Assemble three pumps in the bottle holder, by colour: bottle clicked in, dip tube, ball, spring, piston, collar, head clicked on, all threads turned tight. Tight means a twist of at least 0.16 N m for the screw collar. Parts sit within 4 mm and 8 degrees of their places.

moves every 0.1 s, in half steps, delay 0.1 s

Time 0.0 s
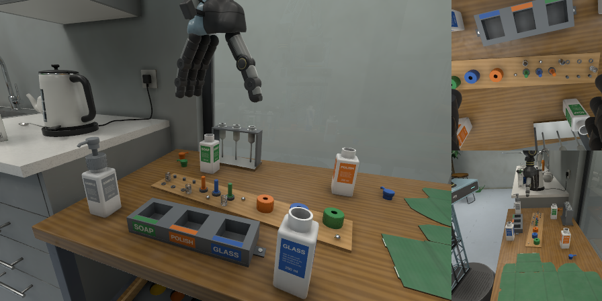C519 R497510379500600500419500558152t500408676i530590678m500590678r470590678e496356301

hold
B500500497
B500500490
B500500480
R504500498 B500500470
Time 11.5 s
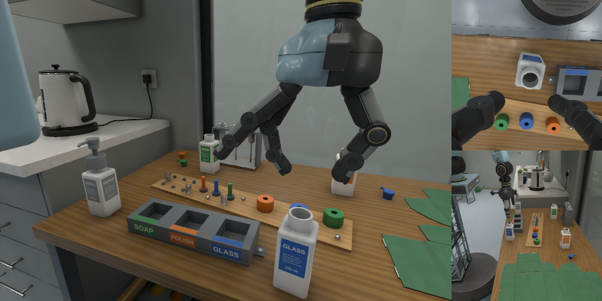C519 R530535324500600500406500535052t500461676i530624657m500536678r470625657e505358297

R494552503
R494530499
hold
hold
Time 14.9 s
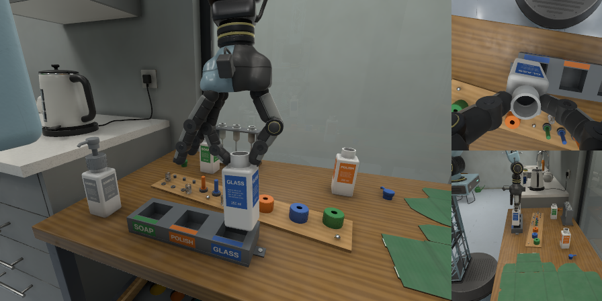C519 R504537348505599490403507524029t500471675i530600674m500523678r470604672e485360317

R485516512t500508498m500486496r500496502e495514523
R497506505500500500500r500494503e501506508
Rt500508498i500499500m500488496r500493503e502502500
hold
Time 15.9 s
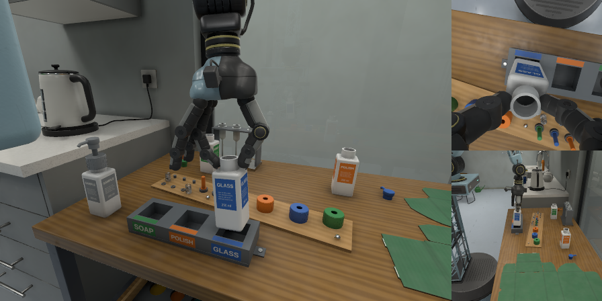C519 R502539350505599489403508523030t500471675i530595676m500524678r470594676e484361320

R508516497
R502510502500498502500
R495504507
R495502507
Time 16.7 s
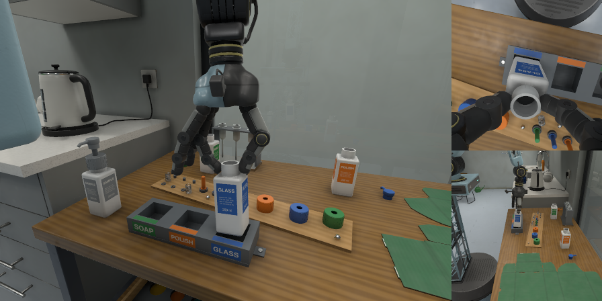C519 R502542351504599489402506520030t500471675i530595676m500524678r470594676e487364322

R508512485509500505500
R509512481513500504500
R509512481513500506500
R508510483511500505500
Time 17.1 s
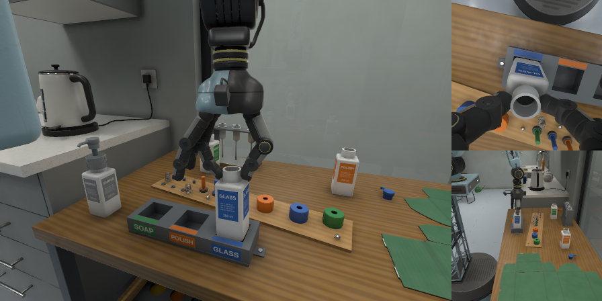C519 R503545348501600495402502521030t500471675i530595676m500524678r470594676e492365320

R507506489506500503500
R501502496504500501500
hold
R500500500
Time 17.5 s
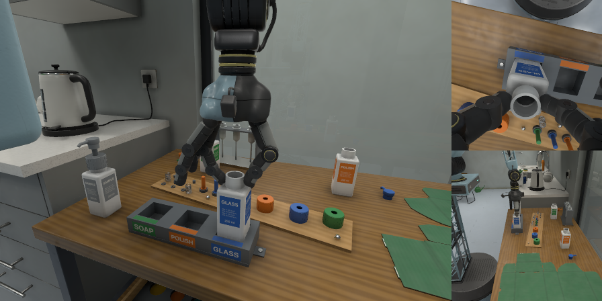C519 R504546346499600500402499520030t500471675i530595676m500524678r470594676e497365317

R500502500
R500508500
R502514498502500500500
R502518498
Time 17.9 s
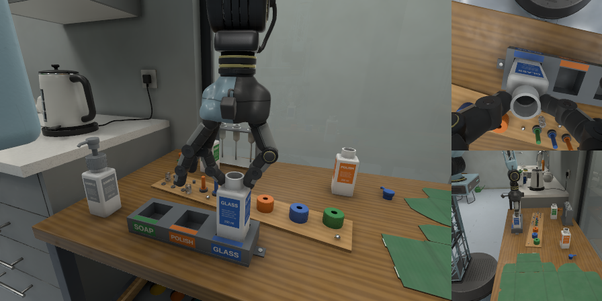C519 R504547346498600501402498521030t500471675i530595676m500524678r470594676e498365317

R500518498
R500516500
R500514500
R500516500t500509497m500486496
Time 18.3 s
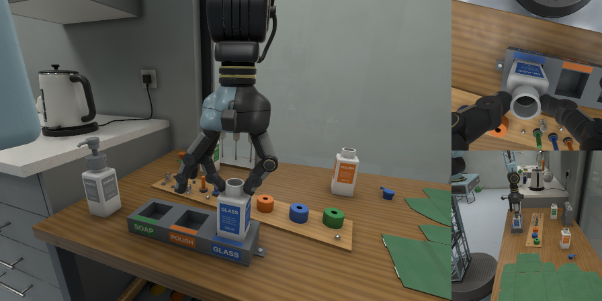C519 R504550346499600502402498520030t500471675i530595676m500524677r470594676e499368320

R500520500t500511497m500483495
R502522500t500512497m500480494
R502524500t500514496m500477493
R502522498500500498500t500516495m500474491
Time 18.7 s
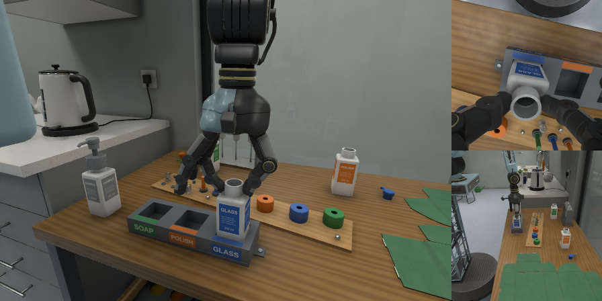C519 R504551346498600502402498520029t500472675i530595676m500524676r470594676e500369320

Rt500517494m500472490
R500516498
R502508498
R502502498
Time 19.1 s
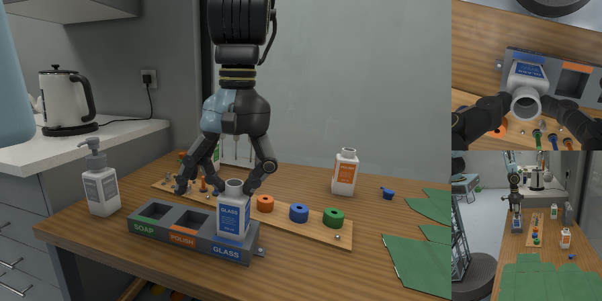C519 R504551346498600502402498520029t500472674i530595676m500524676r470594676e500369320

R500498498
R500494498
R500492500
R502492500
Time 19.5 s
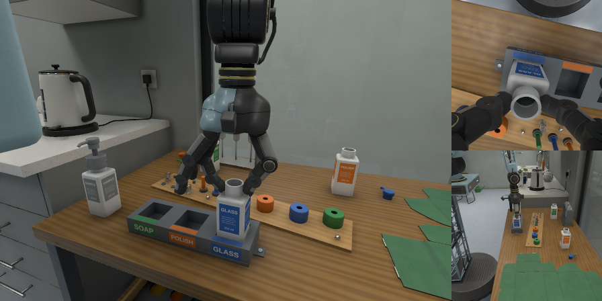C519 R504551346498600502402498520029t500472675i530595676m500524677r470594676e499368320

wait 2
Rt500513496m500478492
R500496498t500504499m500492498
Rt500499500m500501500
R502492500
R502478500
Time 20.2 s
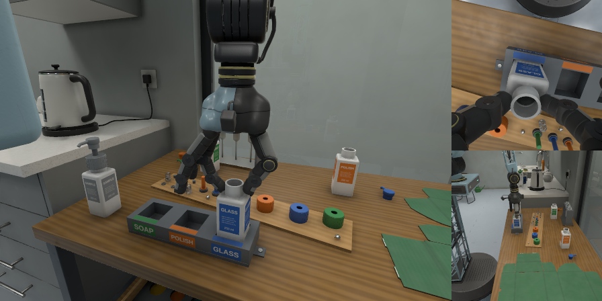C519 R504550346499600502402498520031t500471675i530595676m500525678r470594676e499368320

R500464500t500499500m500500499
R500462498t500497500i500502499m500502500r500502499
R500468498t500494500i500511494m500507500r500511494
R500482502t500495500i500519489r500517491
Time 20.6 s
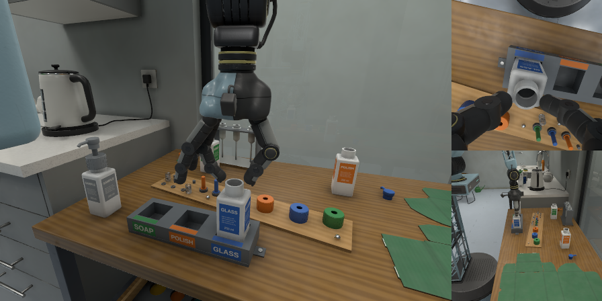C519 R505544346499600502402499520034t500470675i530595676m500526677r470595676e497363314

R500492500i500520488r500522487
Ri500517488r500517489
R500500500t500499501i500511492r500512491
Ri500507494r500507494
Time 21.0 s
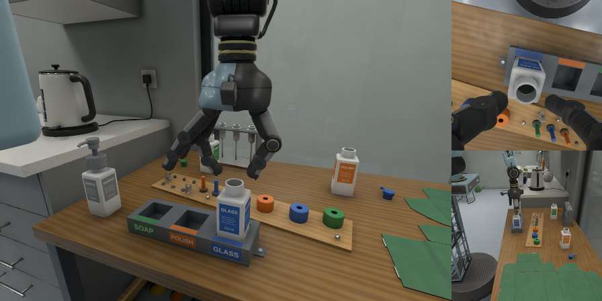C519 R505542346499600502402499520045t500465675i530618662m500533678r470619662e496361312

Ri500504497
Ri500502498m500501500
Rt500492503i500501499m500509503r500501499
Rt500473505m500527505
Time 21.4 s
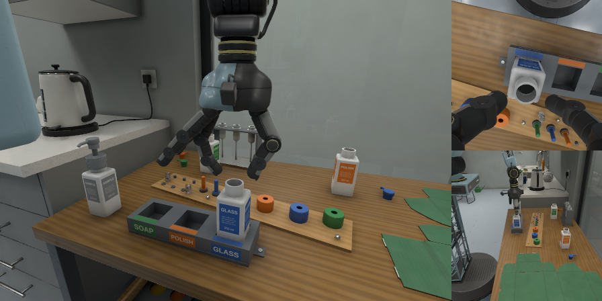C519 R505542346499600502402499520047t500464676i530624658m500533678r470624657e496362312

Rt500456503i500501499m500544503
Rt500453497m500546497
Rm500531495
Rt500481495
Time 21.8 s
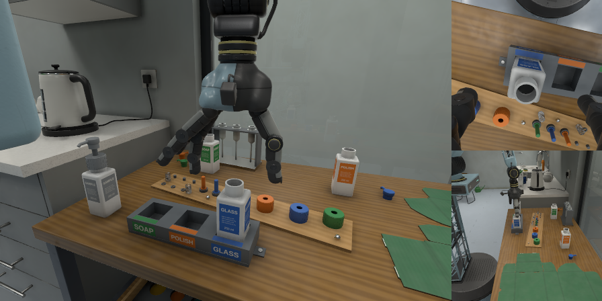C519 R505542346499600502402499520139t500420680i530624657m500582681r470624657e496362312

hold
Rt500496499
R501498504t500501500m500499500
R498490527500498500500t500505500m500495500
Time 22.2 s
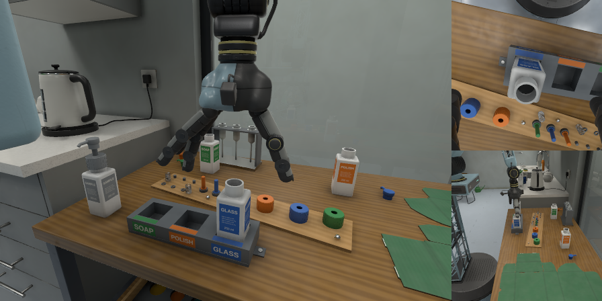C519 R505542346499600502402499520152t500407676i530625657m500590678r470624657e496362312

R497482555500494500500t500508500m500492500
R495478581500492500500t500509499m500490499
R495476598500492500500t500510499m500490499e487508522
R492480606500492500500t500509499m500490499e486514532
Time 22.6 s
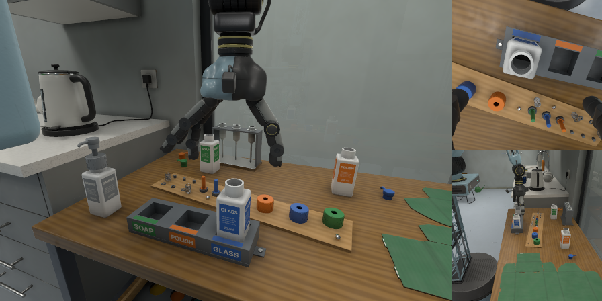C519 R504538358499600501401499516138t500418677i530625657m500579678r470624657e496362313

R492486606500490500500t500507499m500490500e493520535
R492494606500490500500t500506500m500490500e499528540
R494496608500490500500t500507500m500490500e502532542
R492498608500490500500t500508500m500489500
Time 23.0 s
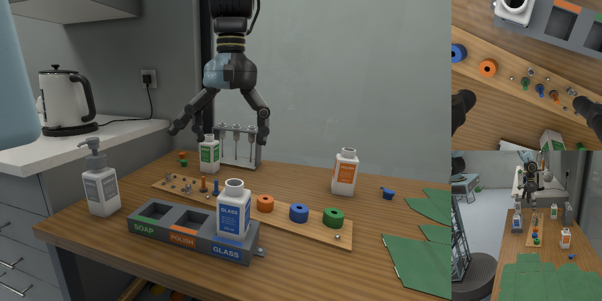C519 R503536380499600501400499510117t500426676i530625657m500566678r470624657e494366320

R494500606502490498500t500508500m500489501
R494500606502492498500t500508500m500489501
R492500606502492500500t500508500m500489500
R492500608502490500500t500509500m500489495
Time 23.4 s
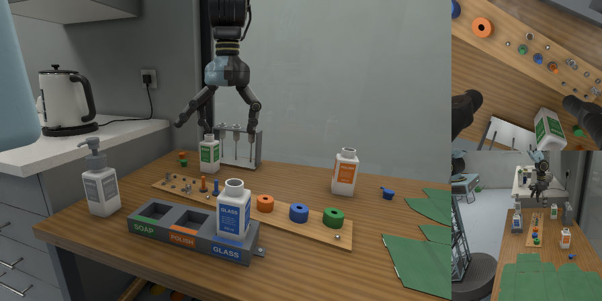C519 R501535403499600500400499503095t500435676i530625657m500553679r470624657e494374330

R494500606502490500500t500509500m500489490
R494500606500492500500t500509500m500489486
R494500606500492500500t500509500m500490487
R494502608502490498500t500509498m500491492
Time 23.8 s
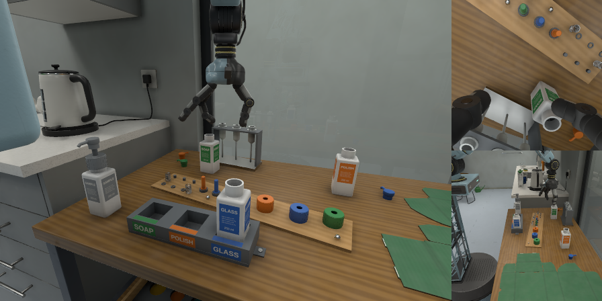C519 R500535425499600500400499497069t500445676i530625657m500537666r470624657e495384340

R494504606502490498500t500510493m500497496
R492510604502490500500t500511488m500498499
R494518604502492500500t500511484m500497499
R494528602502490500500t500510488
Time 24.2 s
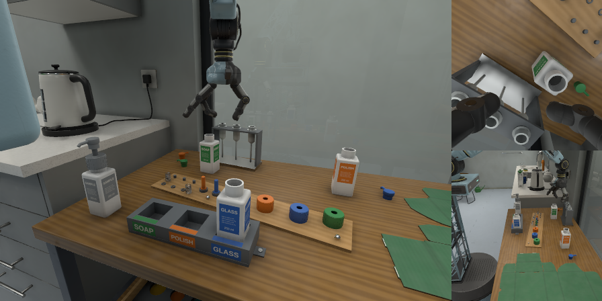C519 R499537447499600499401499490050t500458668i530625657m500532660r470624657e493399351

R493534594502492500500t500507495m500499499
R496532575502492498500t500499504i500497502m500494498r500498502
R499524553t500495504i500500501m500500501r500501500
R500512528t500499498m500501501
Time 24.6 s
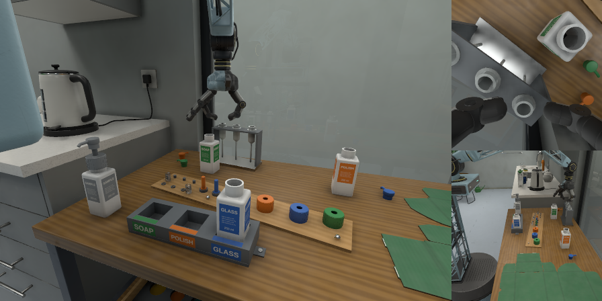C519 R498543465500600499401500484039t500465661i530623658m500527659r470624658e491418362

Rt500503496m500502501
Rt500504497
Rt500503499
Rm500499500
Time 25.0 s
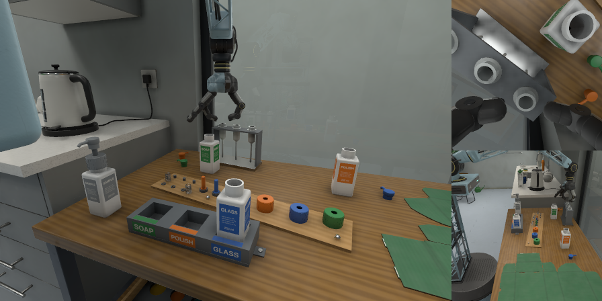C519 R498544467500600500401500484040t500466658i530624657m500529660r470623658e489422364

Rt500502500m500501500r500502498
R500502500t500502500
R498516502
R497528506r500503497
R499532506
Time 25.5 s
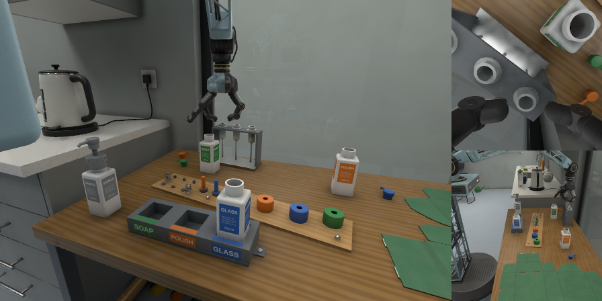C519 R498545467500600500401500484038t500468658i530624657m500529660r470623659e489423364

R500522502m500499500
R500512498
hold
hold
